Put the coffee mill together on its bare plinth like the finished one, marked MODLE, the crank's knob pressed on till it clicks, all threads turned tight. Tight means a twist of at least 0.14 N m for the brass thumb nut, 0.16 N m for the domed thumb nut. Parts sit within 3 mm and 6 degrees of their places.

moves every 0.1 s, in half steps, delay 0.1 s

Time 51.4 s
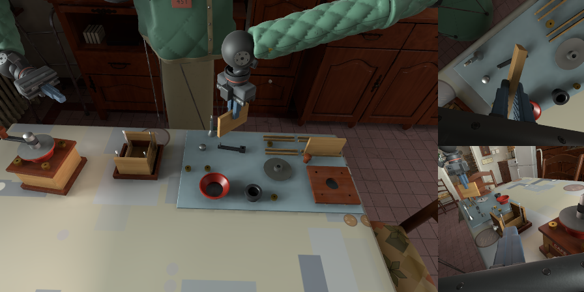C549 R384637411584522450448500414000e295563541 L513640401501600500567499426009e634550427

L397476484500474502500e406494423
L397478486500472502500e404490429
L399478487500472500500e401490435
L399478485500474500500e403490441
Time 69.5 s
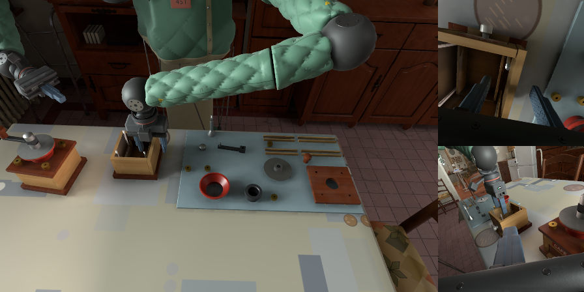C549 R384637411584522450448500414000e295563541 L453664386500600501600500497063e573571389

L526452499
L536458496
L548466495
L563476491e551480519
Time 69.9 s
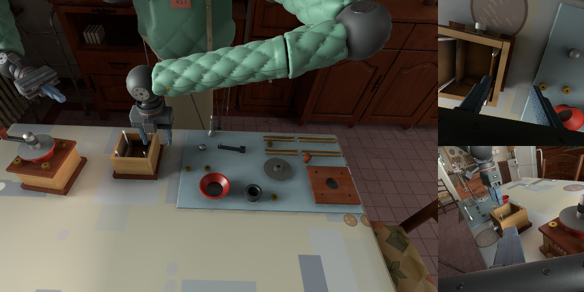C549 R384637411584522450448500414000e295563542 L460655385500600501600500498063e580566391

L571486490
L583498488
L595508487
L601510485e582500542
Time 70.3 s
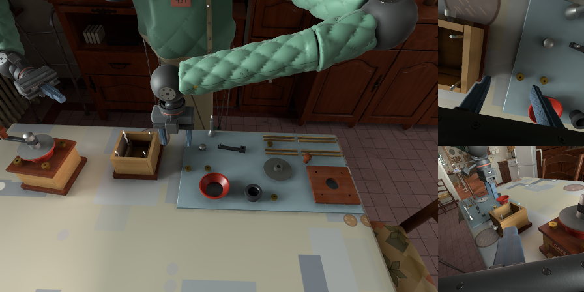C549 R384637411584522450448500414000e295563541 L476653382500600501600500497063e594563397

L603512486e576502544
L605512486e578504548
L605512486e573504550
L603516486e571508552
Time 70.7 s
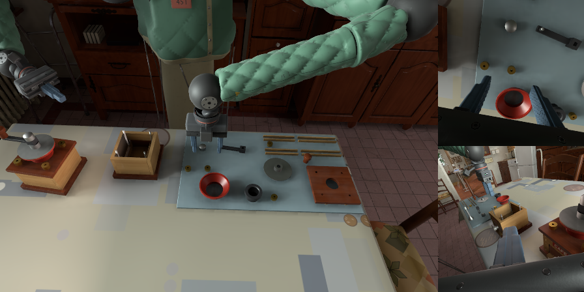C549 R384636412583522450448500414000e295563542 L499656378500600501600500497063e613563408

L605514484e567504554
L605514486e565502556
L607514486498498500500e561504557
L607514486
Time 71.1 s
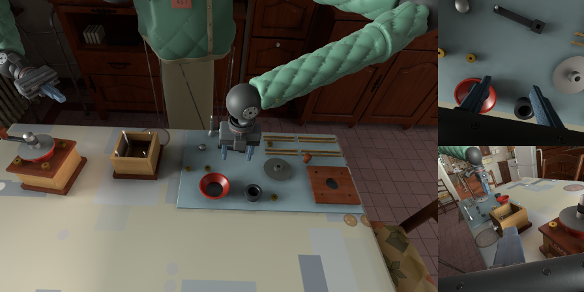C549 R384637411584522450448500414000e295563542 L522660375500600501600500498063e629564421

L605514486
L603514484
L607512482e543504554
L603512486e539500552
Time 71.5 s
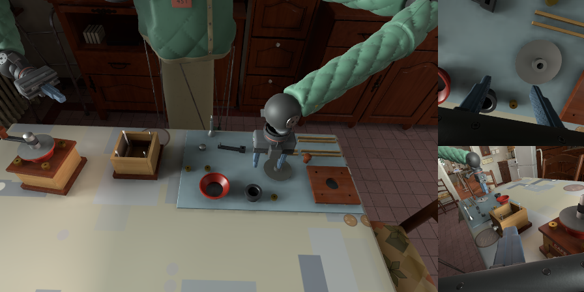C549 R384637411584522450448500414000e295563541 L545664371500600500600500498063e643566435

L605514486e537502552
L605514486
L605514486
L591512487
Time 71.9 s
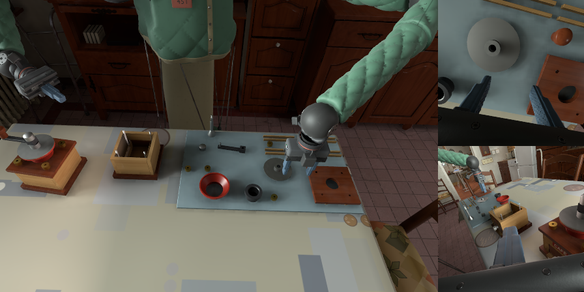C549 R384637411584522450448500414000e295563541 L568667367500600500600500498063e652566447

L579510488e518504531
L557506491e509500517
L540502496
L522500499
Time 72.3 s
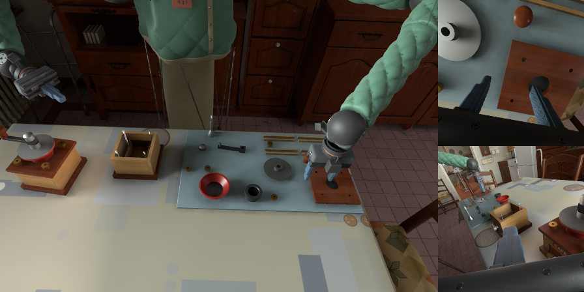C549 R384637411584522450448500414000e295564541 L583669365500600500600500498063e656567455

hold
hold
L500516502
L500534502
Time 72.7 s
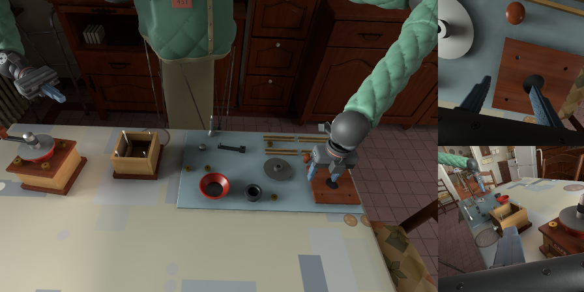C549 R384637411584522450448500414000e295564541 L585670364500600500600500498063e657568457

L500536502
L500526502
L500514502
hold
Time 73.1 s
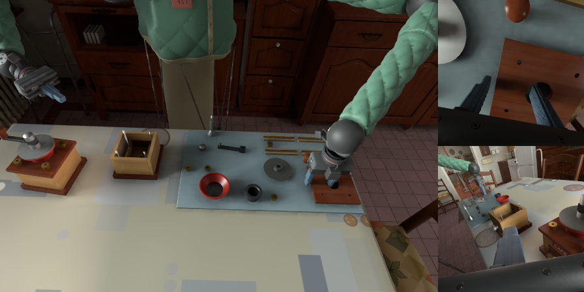C549 R384637411584522450448500414000e295564541 L585677364500600500600500498063e656571455

L502498502
hold
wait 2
L500498502500500500472
hold
